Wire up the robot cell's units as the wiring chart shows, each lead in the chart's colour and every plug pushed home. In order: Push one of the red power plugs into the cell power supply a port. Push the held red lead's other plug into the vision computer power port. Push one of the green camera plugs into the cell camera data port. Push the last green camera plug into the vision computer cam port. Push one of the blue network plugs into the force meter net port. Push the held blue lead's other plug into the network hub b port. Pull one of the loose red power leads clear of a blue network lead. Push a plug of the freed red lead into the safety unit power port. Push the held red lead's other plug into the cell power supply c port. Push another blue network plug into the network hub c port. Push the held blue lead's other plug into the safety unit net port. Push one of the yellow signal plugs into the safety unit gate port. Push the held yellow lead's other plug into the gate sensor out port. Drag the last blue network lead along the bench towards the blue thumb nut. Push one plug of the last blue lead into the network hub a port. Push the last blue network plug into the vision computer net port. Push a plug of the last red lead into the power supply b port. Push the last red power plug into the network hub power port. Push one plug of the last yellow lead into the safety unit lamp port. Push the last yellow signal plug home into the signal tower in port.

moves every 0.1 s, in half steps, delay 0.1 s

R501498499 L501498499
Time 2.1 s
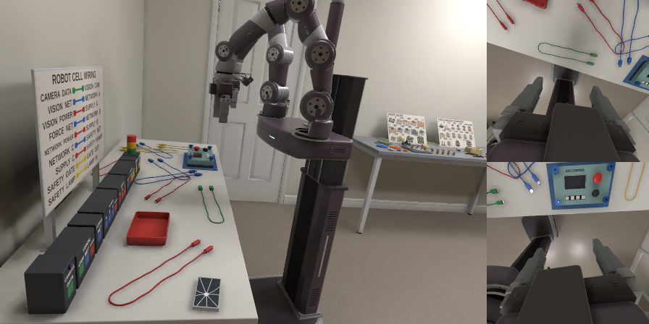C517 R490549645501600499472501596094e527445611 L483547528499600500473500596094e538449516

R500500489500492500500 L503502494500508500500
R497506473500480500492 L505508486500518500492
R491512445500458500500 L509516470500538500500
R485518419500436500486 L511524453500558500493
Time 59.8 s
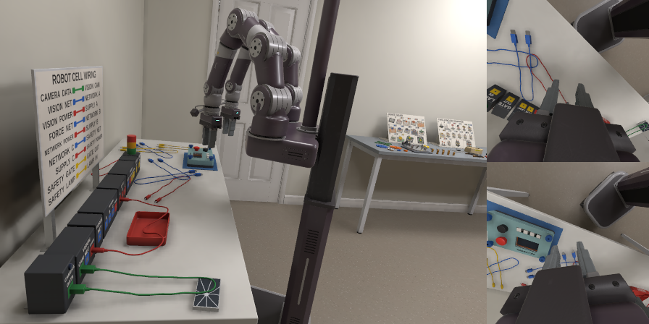C517 R490581623500600500565500424035e515461608 L472581561500600500560500420035e495465532

hold
hold
hold
hold
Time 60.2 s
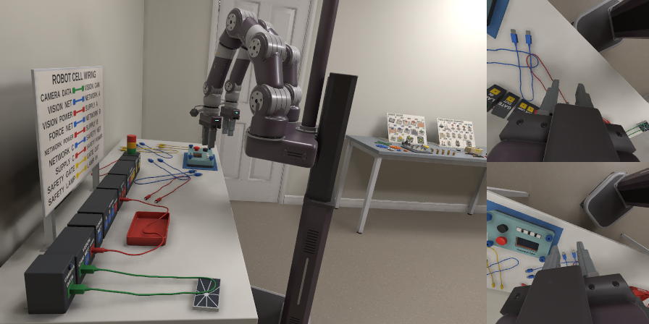C517 R491581624500600500565500424035e515461608 L472581562500600500560500420035e495465532

R487502499 L496510510
R470508500 L490524529
R445518504 L483544555
R422524508 L475560575
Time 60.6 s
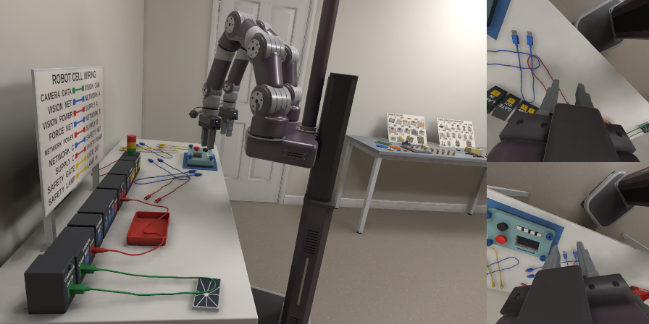C517 R486583624500600500565500424035e510464609 L470585566500600500560500420035e492471538

R410530510 L470570586
R403532508 L467572589
R400530506 L470574586
R400530506 L474574582
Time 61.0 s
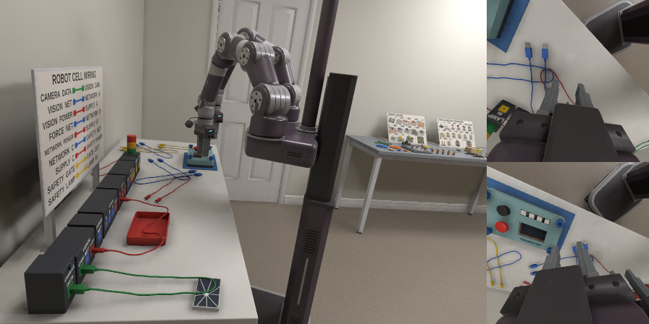C517 R466590626501600500565499424035e497475610 L463601585500600499560499420035e486491552

R407530507 L480570563504498501500
R415526507 L486564542
R438518503 L492546520
R460510499 L499530504
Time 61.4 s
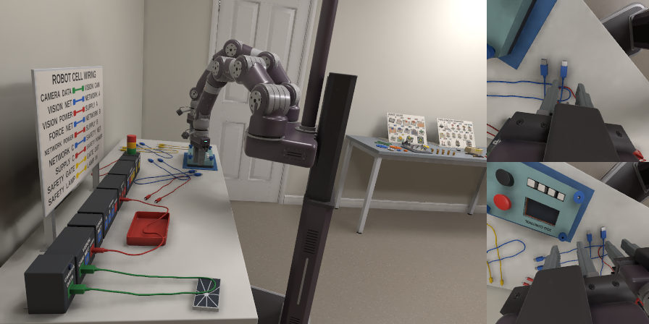C517 R445597628501600500565499424035e487486611 L459617598501600499561499421035e484507558

R482502499 L501512499501500501500
R496498499
hold
hold
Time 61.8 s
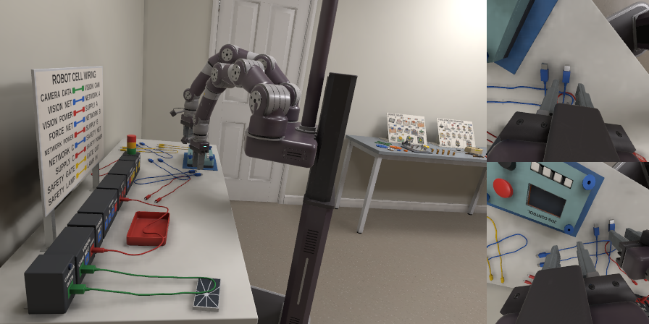C517 R443598628500600500565500424035e486488611 L459618598500600500561500421035e484509558

L499508501501496501500
L497520503501492501500
L497528503500488500500
L499530501500488500500
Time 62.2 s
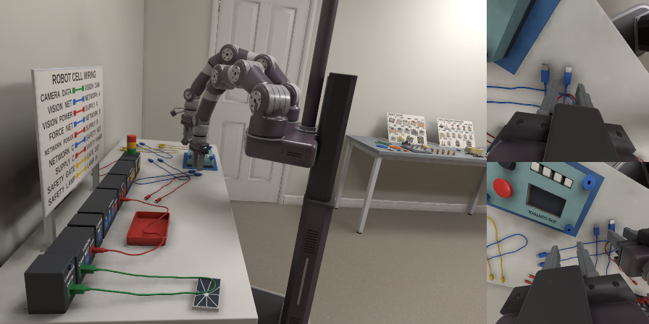C517 R442598628500600500565500424035e486488611 L459622598500600500564500423035e483513559

L499528499
L500524497
L501516499
L501510499
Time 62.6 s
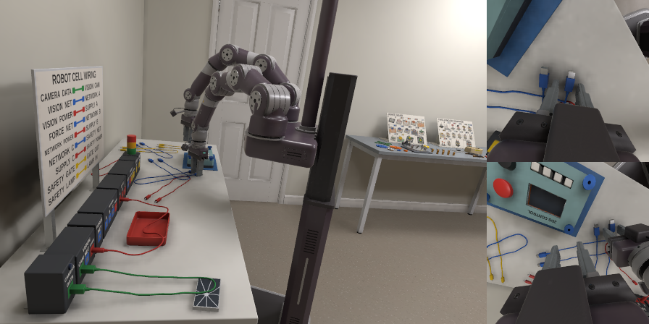C517 R442598628500600500565500424035e486488611 L458628599500600500567500426035e483518560

hold
hold
L503498497500500500465
hold
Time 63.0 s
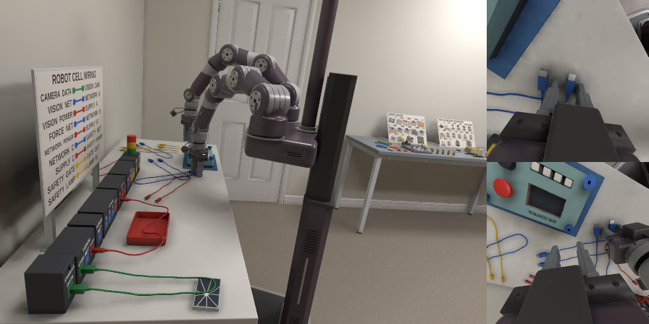C517 R442598628500600500565500424035e486488611 L458629599500600500567500426029e483519560

hold
hold
hold
hold
L500488497
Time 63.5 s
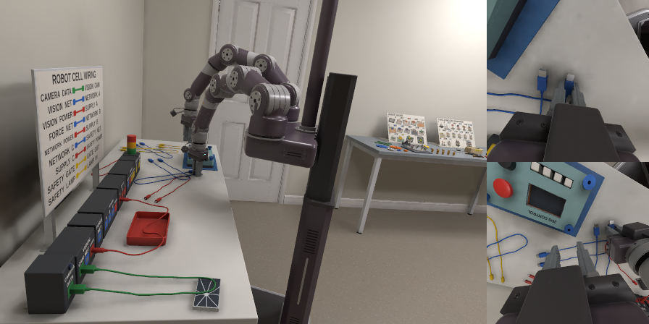C517 R442598628500600500565500424035e486488611 L458629599500600500567500426015e483519560

L501476496
L505460486
R503500494 L512448473
R506508481 L518444451
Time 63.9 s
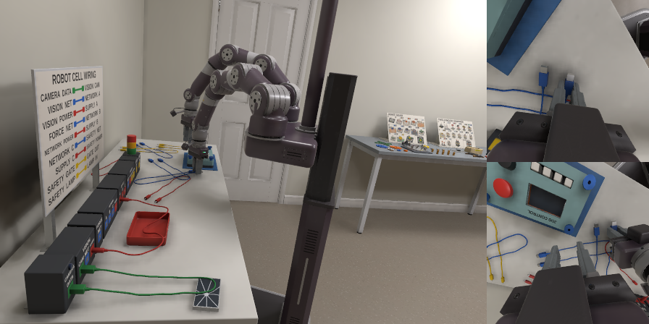C517 R442598628500600500565500424035e486488611 L459623597500600500567501426015e483510558

R511522464 L525446431
R521540438 L529452424
R529556418 L528460425
R528562420 L522472441
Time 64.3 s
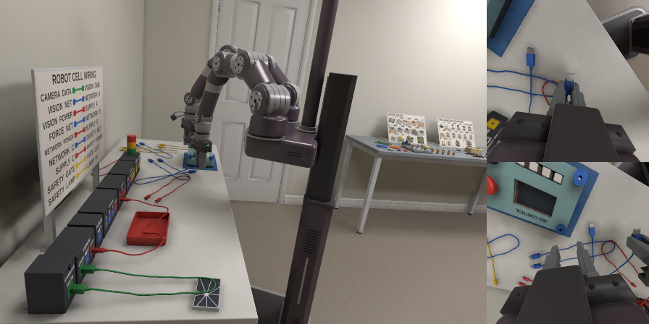C517 R446605619500600500565500424035e484491605 L464612583499600501567501426015e485494551

R521562435 L514482461
R514548461 L508490483
R508532483 L503496494
R503514494
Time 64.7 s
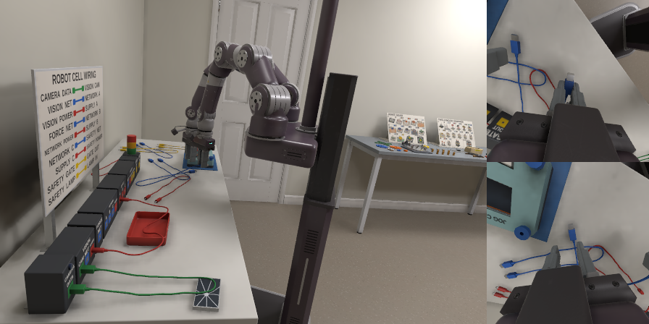C517 R450617608500600500565500424035e480497600 L466609577500600500567500426015e485490549

hold
hold
hold
R504510496500498500500
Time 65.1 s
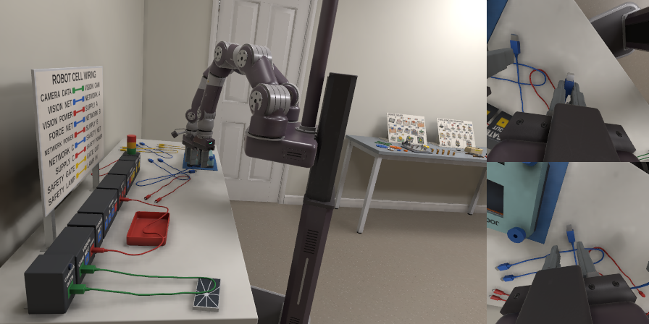C517 R450618607500600500565500424035e480498600 L466609577500600500567500426015e485490549

R507522493
R510532493500498500500
R510538493500496500500
R507536493
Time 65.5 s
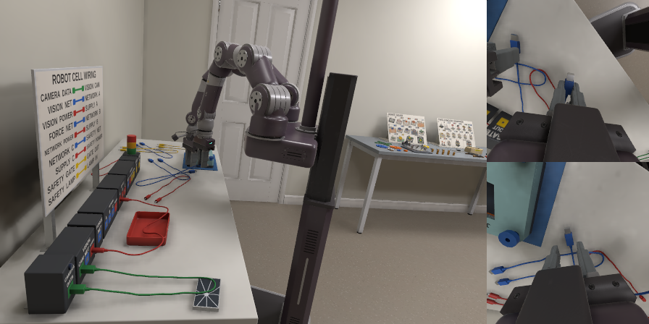C517 R451624606500600500566500425035e479503600 L466609577500600500567500426015e485490549

R504528496
R501518499
R501510499
R501504499
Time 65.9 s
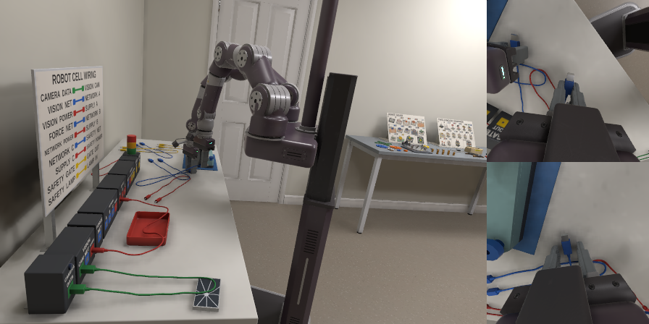C517 R451629606500600500567500426035e478508600 L466609577500600500567500426015e485490549

hold
hold
R501498499500500500465
hold
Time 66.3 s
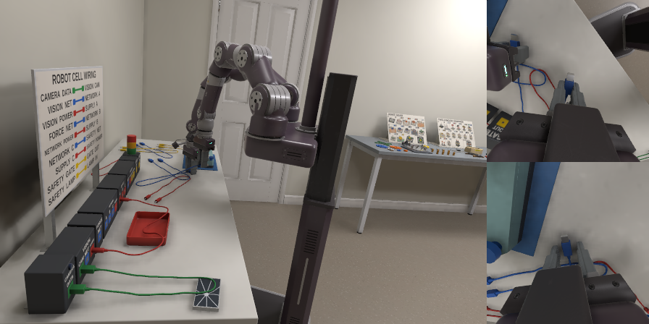C517 R452630606500600500567500426035e478508600 L466609577500600500567500426015e485490549

hold
hold
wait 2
R501486499 L499492483500492500500
R501470499 L496486466500480500500
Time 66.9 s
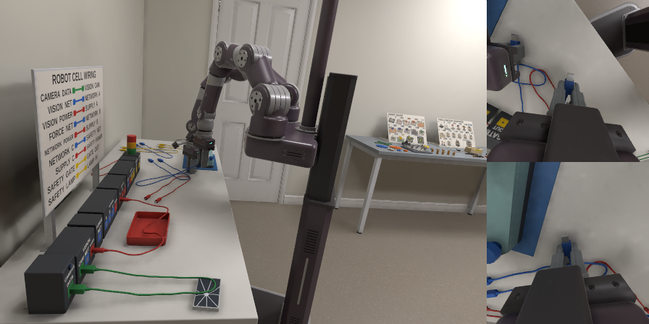C517 R452630606500600500567499426015e478507600 L466609576500600500568500427015e485490548

R501448499 L490476440501466499500
R503432497500498500500 L485466416501454499500
R507422490500488500500 L482462402500446500500
R512420481501472499500 L481460396500442500500
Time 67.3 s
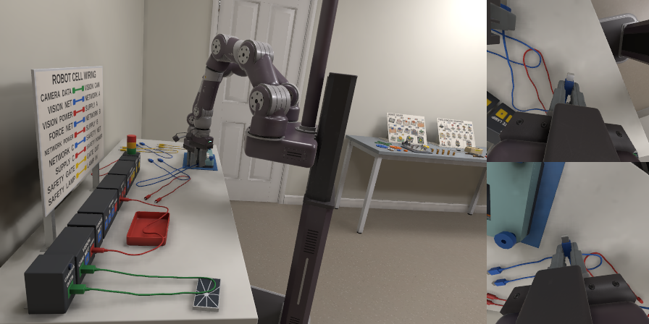C517 R452618606500600500568500427015e482495599 L464603562501600502586500449015e482481538

R521426471501450499500 L481458393500442500500
R528432461501430499500 L481458393499440499500
R532436453501418499500 L481460393499440499500
R533436452500414497500 L480460395500440500500
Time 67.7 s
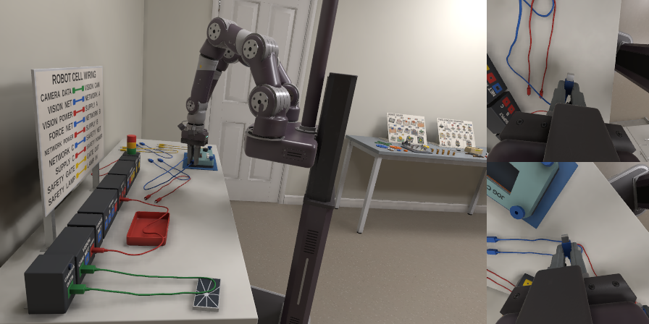C517 R456602599499600501592501461015e488481593 L459594539500600503600500491015e480471521

R535436450500412497500 L480460395500440500500
R536438449500412497500 L480460395500440500500
R537438450500412497500 L478458393499440501500
R536436452499412499500 L478458393497440500500
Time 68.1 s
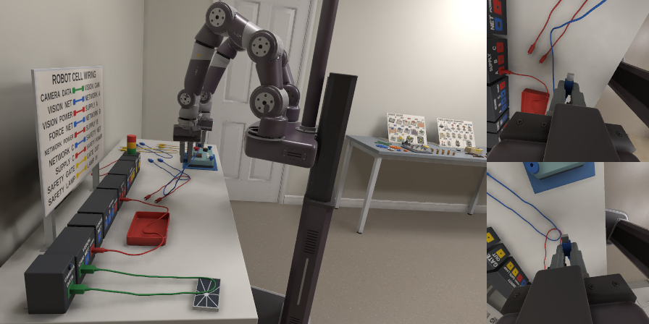C517 R463589589499600501597500525015e498468586 L454586517498600505594500535015e482464504

R536436452499412499500 L480460395497440500500
R535438450500412497500 L480460395499440501500
R535440453500416497500 L478458393499440501500
R531446458500424497500 L479458396497442500500
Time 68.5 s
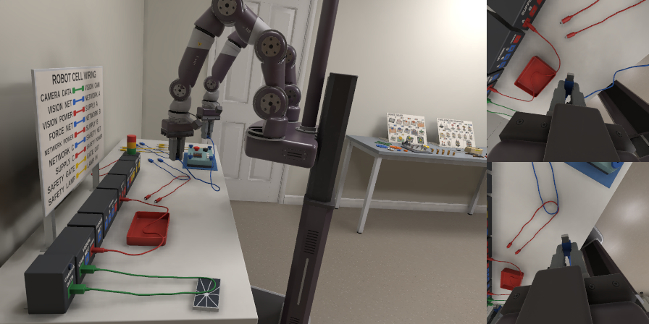C517 R471575578499600500562500578015e510458581 L450577494496600505569499572015e486459491

R523460469501442499500 L480462400497444500500
R515474481500462500500 L482466407499448501500
R508486491499480499500 L486472430499460501500
L491480457497474500500
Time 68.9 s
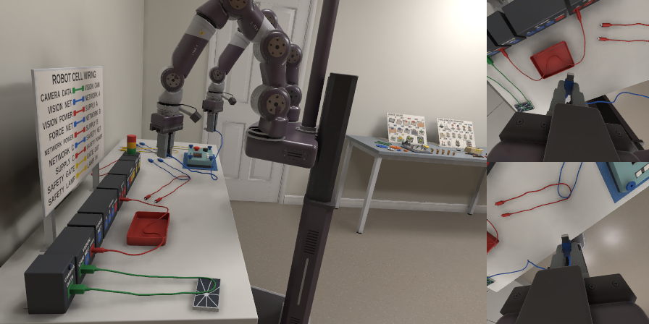C517 R475568572499600500529500596015e516455579 L446569473494600504536499593015e489456483

L495490479497488500500
hold
hold
hold
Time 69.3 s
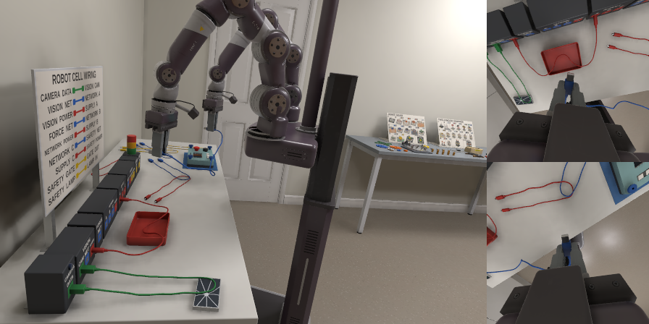C517 R475568572500600500528500596015e516455579 L444568469493600502528500596015e489456482

hold
hold
R503500503 L503498503
R504500504
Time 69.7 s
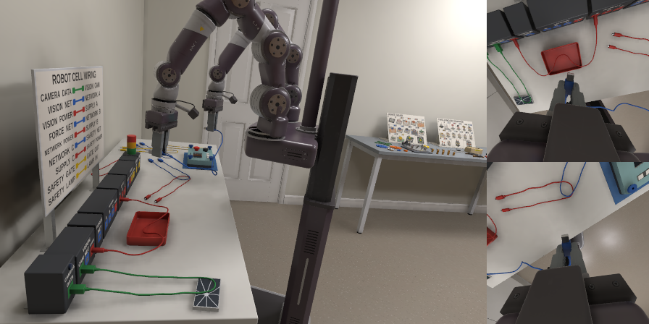C517 R475568572500600500528500596015e516455579 L445568469493600502528500596015e489456482

L503496503
hold
hold
hold
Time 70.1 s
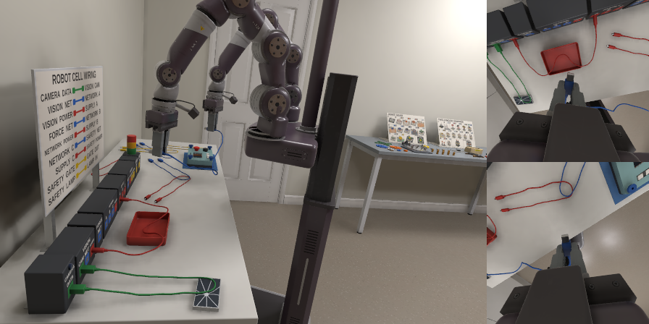C517 R475568573500600500528500596015e516455579 L445568469493600502528500596015e489456482

hold
hold
B502501504
B507505515
B514510530
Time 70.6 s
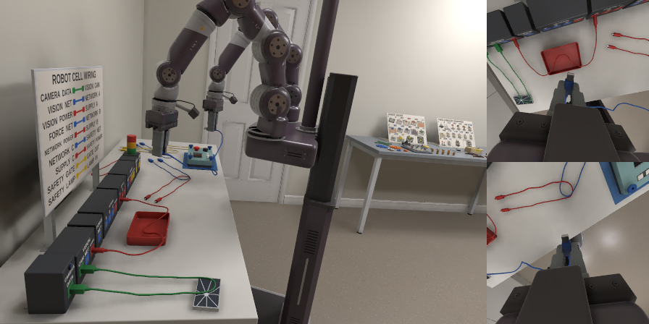C517 R474568572500600500527500596015e514455578 L445567468493600502527500596015e489456481

B522514545
B527518557
B531521565
B532523569
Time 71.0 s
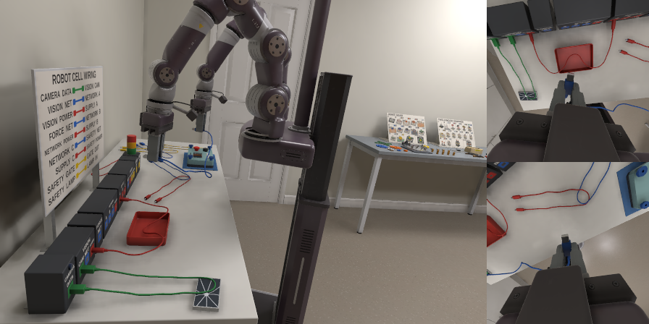C517 R458568556500600500513500599015e495455567 L444568450493600501513500599015e486456467

B532523568
B530521564
B525517555
B519513543
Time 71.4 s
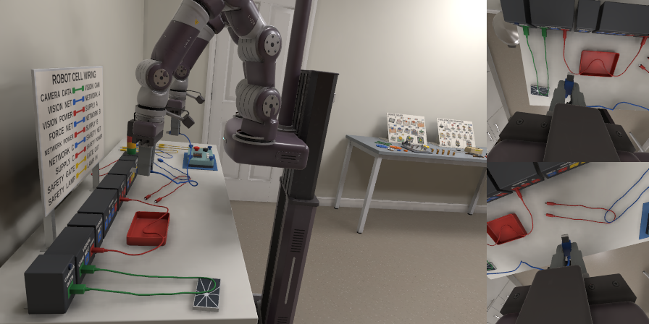C517 R439568529500600501491499600015e476455551 L448568421493600500491500600015e486456450

B513509528
L505496507
hold
hold
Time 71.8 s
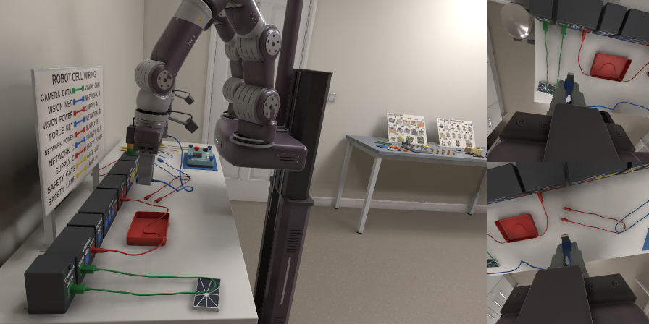C517 R436568522500600501486500599015e471455546 L451568415493600499486500599015e487456446

hold
hold
hold
hold
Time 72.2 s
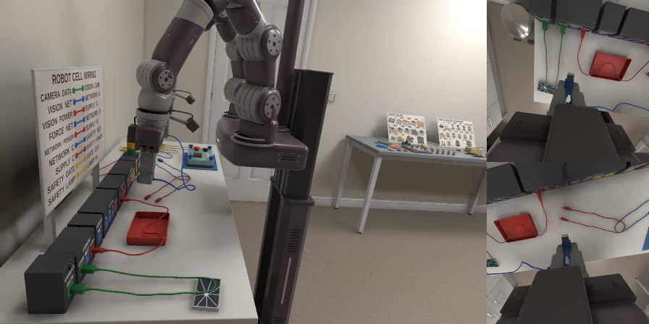C517 R436568522500600500486500599015e471455546 L451568416493600499486500599015e486456446

hold
hold
R501510490 L496510510
R499524475 L489526517
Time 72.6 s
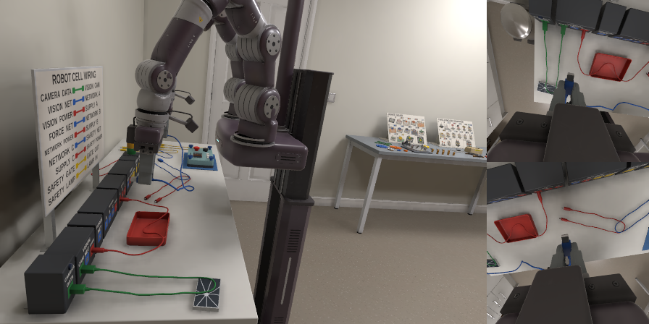C517 R436568522500600500486500599015e470455545 L451568416493600499486500599015e485457446

R492544452 L477548528
R490562434 L469566540
R490572423 L464580548
R491576418 L461584551
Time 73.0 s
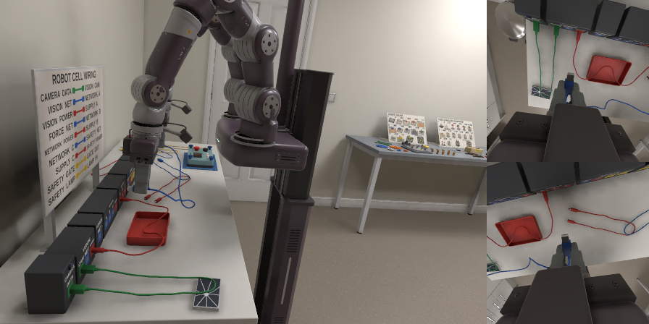C517 R435579511501600502486499599015e462465532 L445580423494600499486500599015e475464444

R491578418 L461586554
R491576418496500502500 L463586553
R491572421 L464584551
R494566427 L464580548
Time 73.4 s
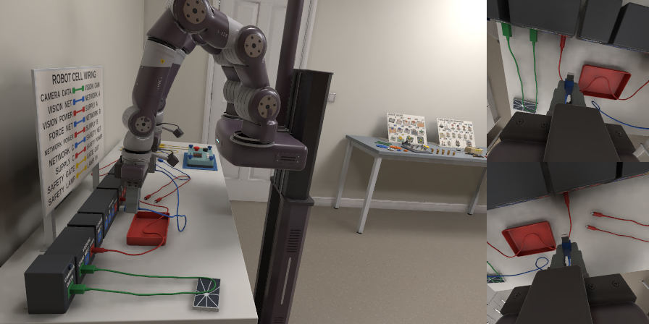C517 R432596493501600501486499599015e456482517 L436600434494600499486500599015e459479445

R496550445 L468570535
R497532465 L471560522
R498514485 L476548511
L483538504
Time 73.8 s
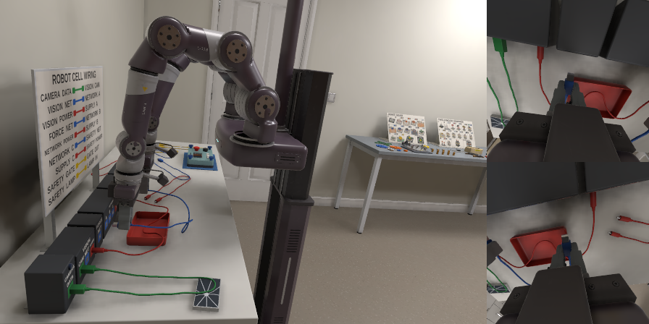C517 R431606482500600501486499599015e455491511 L429615440494600499486500599015e451492447

L489526500
L492516500
L496506502
R501498501
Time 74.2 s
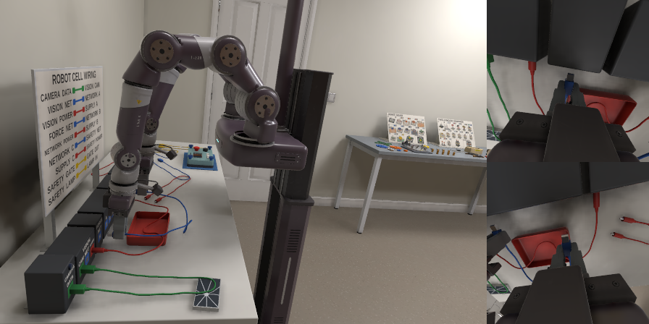C517 R431606482500600500486500599015e455490512 L427621440493600499486500599015e449497447

hold
hold
hold
L499500501
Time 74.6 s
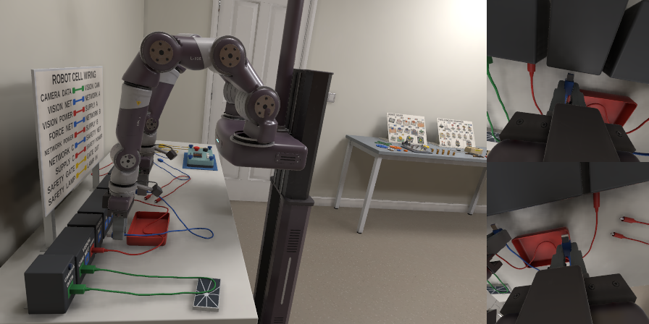C517 R431606482500600500486500599015e455490511 L426621440493600499486500599015e449497447

L494500500
L491502498
L489502498499500499500
L486502498
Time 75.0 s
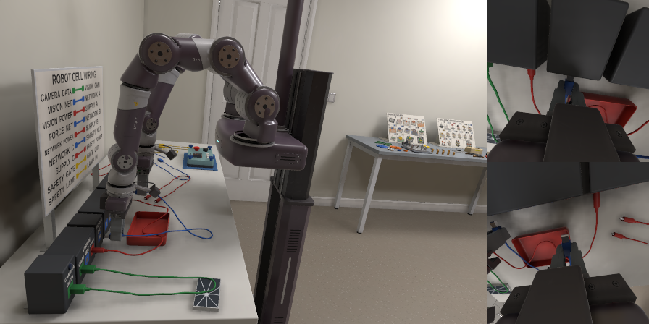C517 R431606482500600500486500599015e455490511 L424622439494600499486500599015e448498447

L487500499
L489498500
L487496499
L490498499
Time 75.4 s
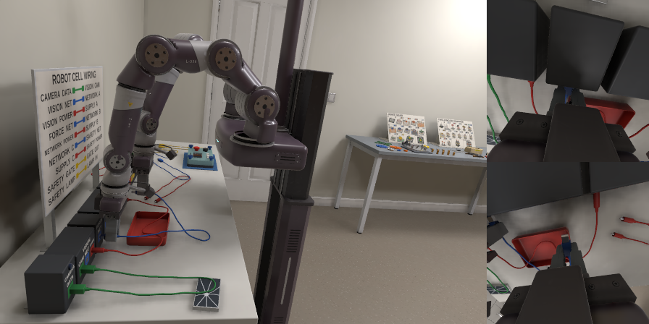C517 R431606482500600500486500599015e455490511 L421622438494600499486500599015e446499447

R501498501 L492498500
hold
hold
hold
L490498499
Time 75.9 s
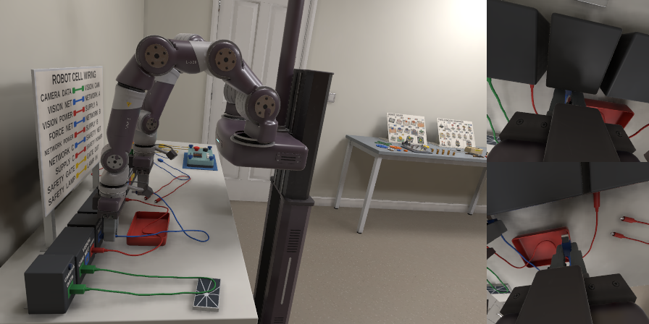C517 R431606482500600500486500599015e455491511 L421622438494600499486500599015e446499447

L484498499
L482498499
L477498498
L476500497499500504500
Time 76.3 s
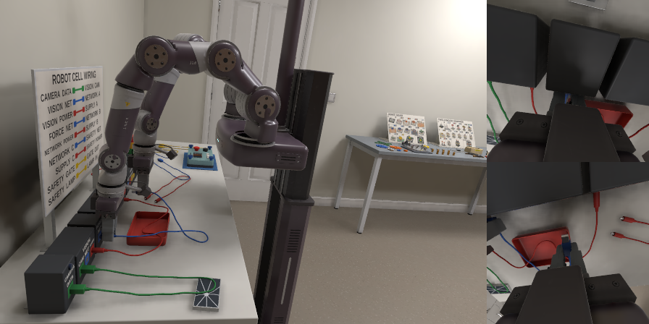C517 R432606482500600500486500599015e455491511 L420622438496600499486500599015e446500447

L473500497
L483498498
L492498500
L497498500
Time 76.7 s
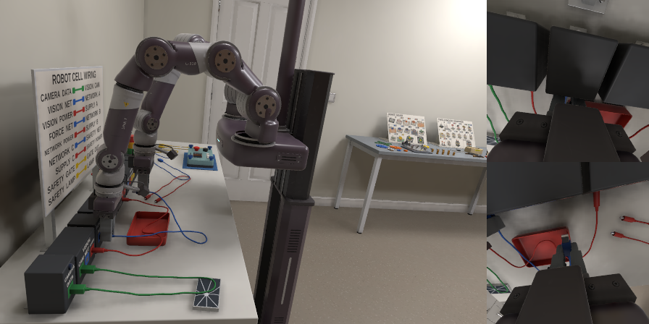C517 R431606482500600500486500599015e455491511 L419622438495600499486500599015e446500447

L503498503
L504498501
hold
hold
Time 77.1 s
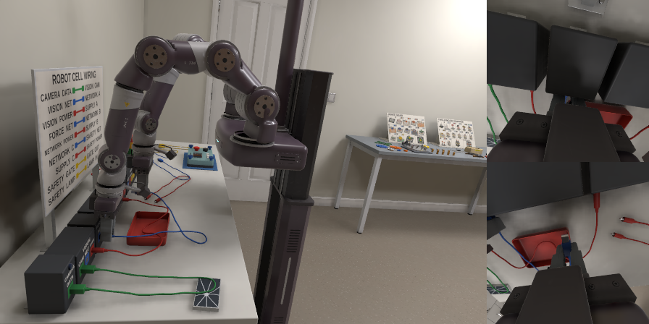C517 R431607482500600500486500599015e455491511 L419622438493600499486500599015e446499447

L501498501
L500498503500500500510
hold
L503496503
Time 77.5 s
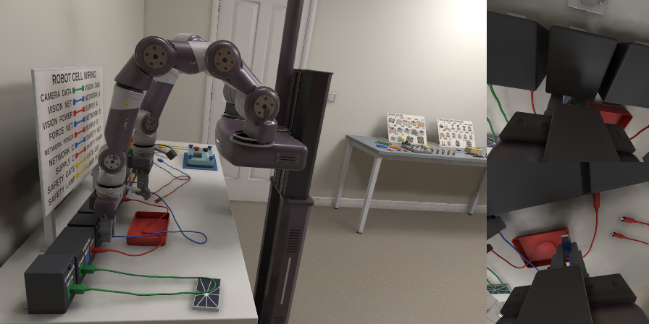C517 R431606482500600500486500599015e455490511 L419622438493600499486500599025e446499447

L516480504
L529464504
L536458506
R503498500 L533460506
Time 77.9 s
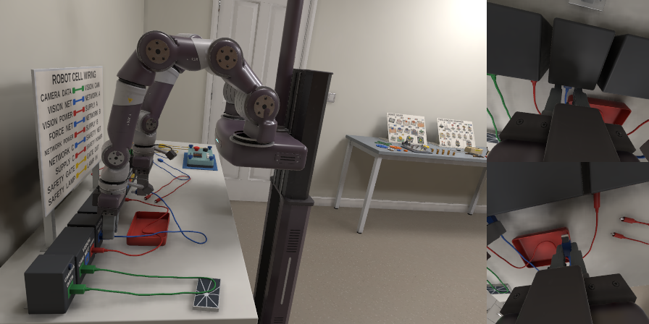C517 R431606482500600500486500599015e455490511 L423617438493600499486500599025e449493447

R498502487 L520462505
R493508472 L510462501
R488516451 L515452492
R486522435 L529442480500500497506
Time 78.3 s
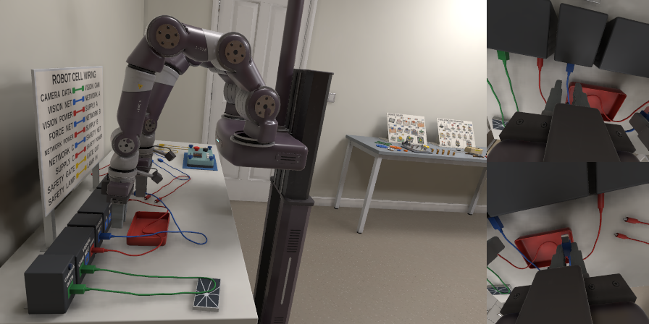C517 R430608477500600501486499599015e455495508 L427608439493600499486500599025e454484448

R483528441 L555448461501500496500
R481536458 L578460444501500493510
R482538478 L591468437501500493500
R483536492 L589474438501500493511
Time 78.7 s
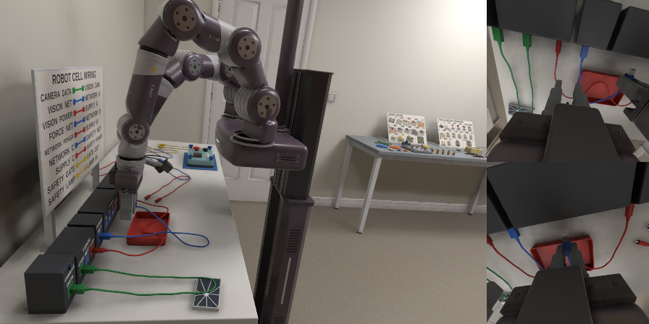C517 R426615466501600501486499599015e454508503 L439598429496600500486500599027e465475441

R487528499 L569482452501500493500
R493518502 L547488470
L525494485498500496500
R499500504
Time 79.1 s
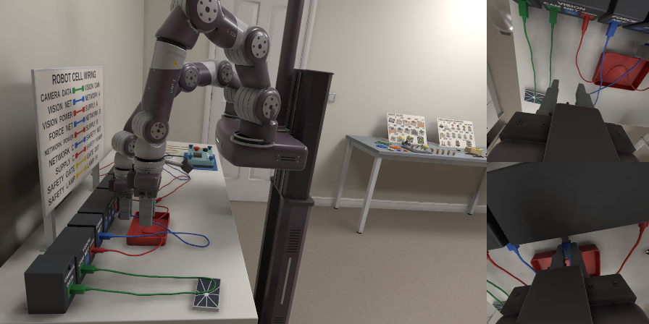C517 R423621465500600500486500599015e452512503 L452595419499600501486499599036e472472435

hold
hold
R500502500 L501498501
R497506500
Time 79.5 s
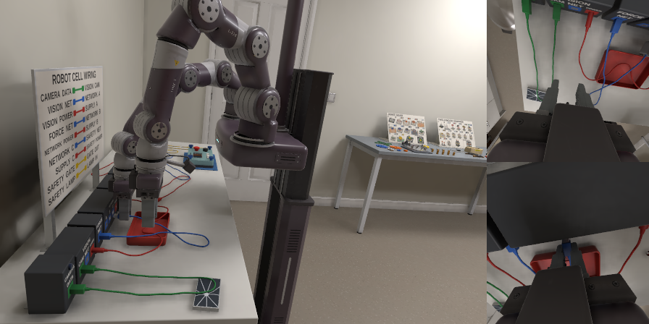C517 R423621465500600500486500599015e452513503 L453595419500600500486500599036e472473435

R494508500501500499500
R490506499
R487504502
R486498501
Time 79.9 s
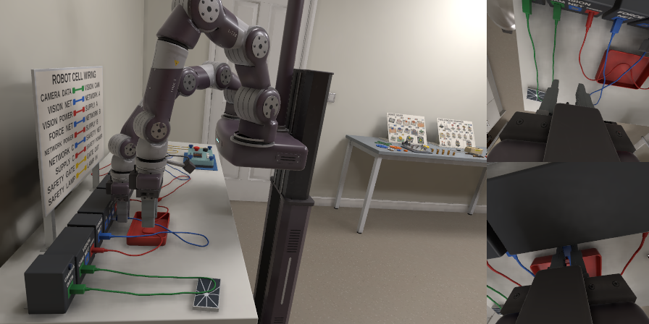C517 R421623465501600501486499599015e451516503 L453595419500600500486500599036e472473435

R490498502
R492498500
hold
hold
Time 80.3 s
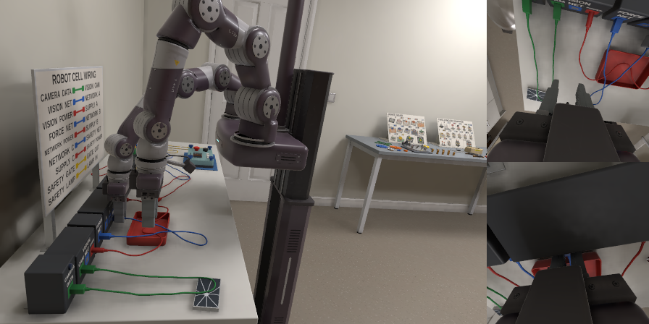C517 R419623465501600501486499599015e450517504 L453595419500600500486500599036e471473435

hold
R493498502
R489498500
R484500499
